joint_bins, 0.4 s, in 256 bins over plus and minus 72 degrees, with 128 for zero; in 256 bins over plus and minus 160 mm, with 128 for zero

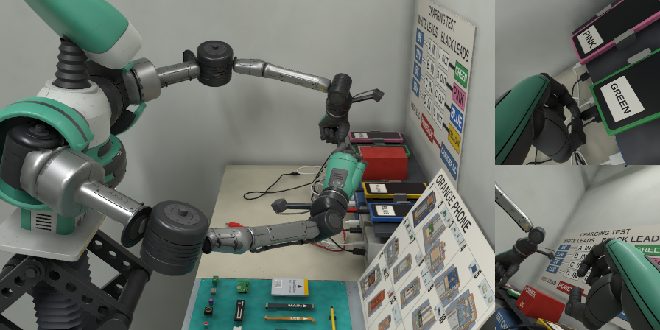R joints 78 25 -88 69 -142 -40 -139, 616 95 210, 31 90 -30, 13 27 95, 7, tips 17 31 106, 18 63 107, 6 43 74, -10 40 66, -21 39 60. L joints 110 40 -118 56 -101 87 -68, 628 438 118, 5 -10 -99, 10 -99 10, 0, tips 16 -38 107, 19 -52 109, 7 -45 63, -10 -43 55, -23 -42 51. Torso joints 228. Base. Camera 504 -1184 714, -8 93 -36, 100 8 -2

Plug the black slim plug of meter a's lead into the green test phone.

128 128 128 128 128 128 128 17 128 128 128 128 128 128 128 128 128 128 128 128 128 128 128 128 128 128 127 128 128 127 0 128 128 128 128 128 128 128 128 128 128 128 128 128 128 128 128 128 128 128
